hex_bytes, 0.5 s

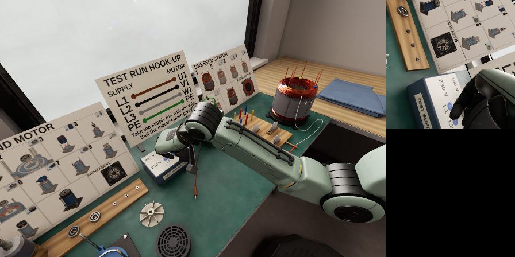R -86 473 397, 13 95 29, -95 3 32, 7, tips 22 37 129, 24 75 130, 8 52 89, -13 48 79. Camera 1362, -4 65 76, 100 7 0

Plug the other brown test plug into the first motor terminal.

8945539B67B0C7E76BEF4800800800800800800800800800800800800
